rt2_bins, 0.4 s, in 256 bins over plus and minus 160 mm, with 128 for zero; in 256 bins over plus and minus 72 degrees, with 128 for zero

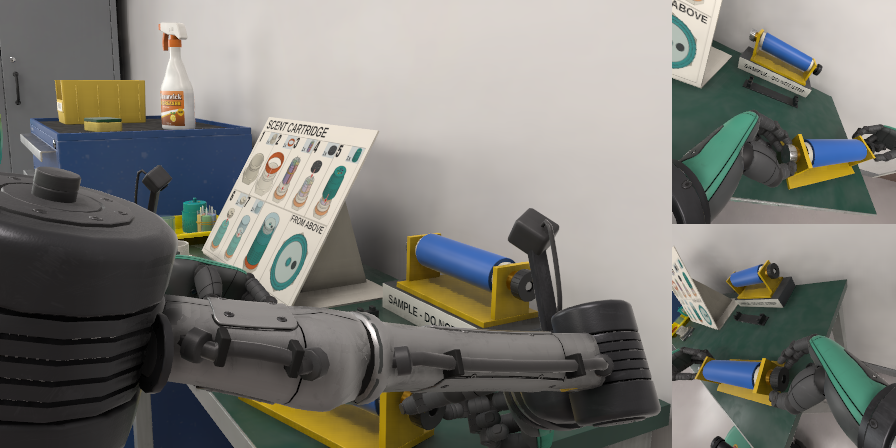R 463 -408 59, -20 85 -48, 95 5 -30, 43, tips 15 17 124, 24 75 126, 7 76 126, -10 40 62, -21 39 57. L 455 -157 58, -4 -87 -50, -98 -5 17, 24, tips 15 -25 124, 23 -64 126, 4 -64 125, -12 -58 122, -27 -60 109. Base. Camera 4 -769 342, 67 72 -20, 73 -68 0

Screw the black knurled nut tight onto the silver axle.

0 127 128 128 129 107 128 142 128 128 128 128 128 128 128 128 128 128 128 130 128 128 129 128 128 128 128 128 128 232 128 128 128 128 128 128 128 128 128 128 128 128 128 128 128 128 128 128
